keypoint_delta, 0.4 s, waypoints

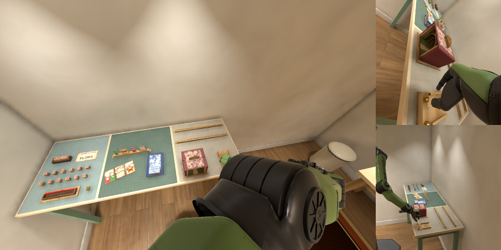R 245 817 383, 17 92 36, -89 -1 46, 13, tips 15 27 124, 16 67 125, 6 44 75, -10 40 66. Base. Head -43 49. Camera 886, 0 76 66, 100 0 0

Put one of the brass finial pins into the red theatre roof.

R508508495500496509507497503t500499500i500500500m499500500r500500500 B500500500
